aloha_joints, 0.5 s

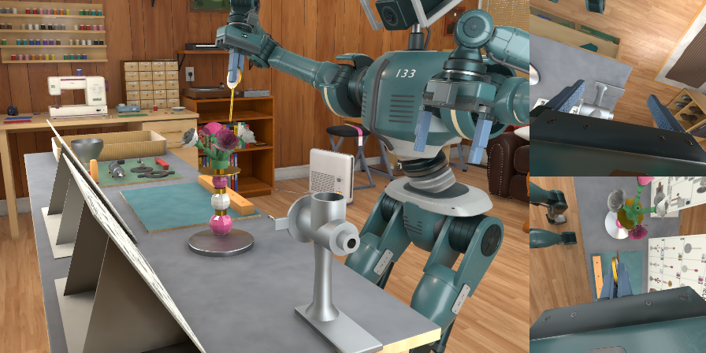R joints 127 64 -89 110 -66 98 -45, 399 -260 389, 23 19 -95, 96 8 25, 3. L joints 128 90 -93 137 -73 105 -130, 288 329 289, 20 0 -98, 0 100 0, 110. Torso joints 343. Base. Camera 1013 921 467, -50 -83 -25, -86 51 0
[2.226, 1.562, -1.627, 2.400, -1.270, 1.832, -2.266, 1.00, 2.212, 1.115, -1.560, 1.914, -1.146, 1.716, -0.783, 0.03, 0.343, 0.000, 0.000, 0.000]

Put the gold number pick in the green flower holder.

[2.227, 1.562, -1.626, 2.400, -1.268, 1.833, -2.265, 1.00, 2.168, 0.548, -1.628, 1.391, -1.158, 1.812, -1.026, 0.00, 0.343, 0.000, 0.000, 0.000]
